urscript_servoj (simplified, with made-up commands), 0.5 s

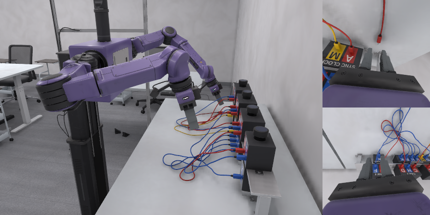R joints 83 81 108 110 -60 -102 47, 506 -376 1113, 29 7 -95, -25 97 0, 26. L joints 115 47 33 92 -91 -40 72, 614 347 930, 45 7 -89, -15 99 0, 26. Torso joints 829. Base. Camera 559 -1085 1446, -20 91 -37, 98 21 -1
right: servoj([1.4511, 1.4065, 1.8907, 1.9216, -1.0486, -1.7776, 0.8147])
right: rq_move(185)
left: servoj([2.0017, 0.8183, 0.5791, 1.6112, -1.5817, -0.7064, 1.2567])
left: rq_move(185)
set_torso([0.829])
set_base([0.000, 0.000, 0.0000])

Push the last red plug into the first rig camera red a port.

left: servoj([1.9644, 0.8197, 0.5730, 1.5913, -1.6260, -0.6732, 1.2769])
set_base([0.000, 0.000, 0.0001])
